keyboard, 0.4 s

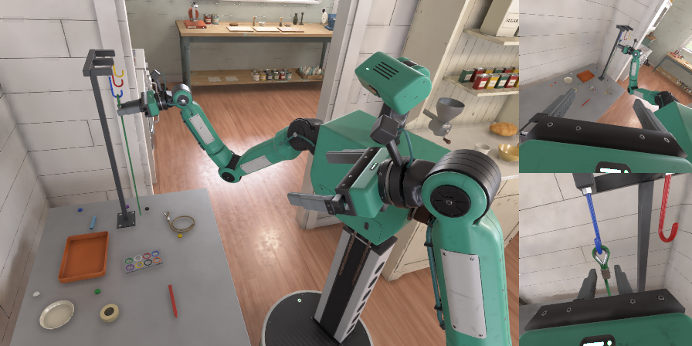R -433 515 1015, -94 18 -29, -30 1 95, 34. L 119 313 424, -66 45 60, 60 -17 78, 110. Base. Camera 1898, 5 59 80, 100 -8 0

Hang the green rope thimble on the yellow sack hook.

R> x29
